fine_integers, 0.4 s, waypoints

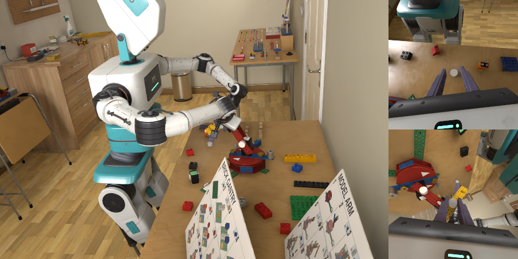R 406 -23 1000, -17 77 -62, -84 21 49, 26. L 322 190 845, -55 -15 -82, -26 97 0, 45. Base. Camera 589 -1322 1607, -20 88 -42, 98 17 -10
40589,-2332,99991,-13712,22016,11912,2578,32159,18969,84519,3304,-25159,1014,4496,0,0,0

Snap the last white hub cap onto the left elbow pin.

40671,-2103,99852,-13646,22024,11918,2051,31377,18842,81899,3415,-25147,1055,4496,1,13,5
